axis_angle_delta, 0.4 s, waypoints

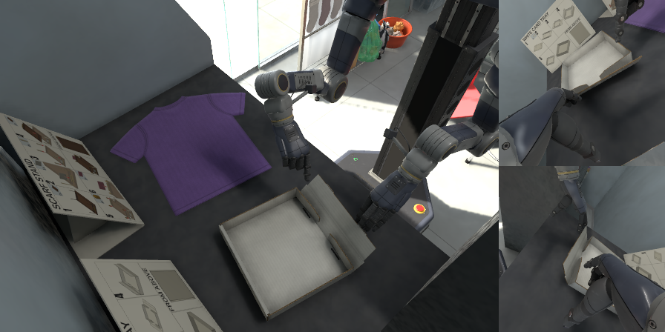R 496 -57 879, 0 0 -100, 23 97 0, 72, tips 15 -12 123, 15 106 124, 6 44 75, -10 40 66, -21 39 60. L 421 175 837, 4 0 -100, -100 6 -4, 96, tips 15 12 123, 21 -106 124, 4 -107 125, -12 -107 122, -28 -104 103. Base. Camera 963 356 1738, -34 -47 -82, -77 64 -4

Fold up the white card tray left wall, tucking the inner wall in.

right position: 0.0 0.0 0.0; thumb: 0.0 0.0 0.0; index: 0.0 0.0 0.0; middle: 0.0 0.0 0.0; ring: 0.0 0.0 -0.1; little: 0.0 0.0 0.0
left position: -2.1 0.0 -0.1; rotation: -0.47 0.81 -0.36 0.1; thumb: 0.0 0.0 0.0; index: 0.0 -0.1 0.0; middle: 0.1 0.0 0.0; ring: 0.0 0.0 0.0; little: 0.0 -0.1 0.0
base: 1.9 0.0 0.0
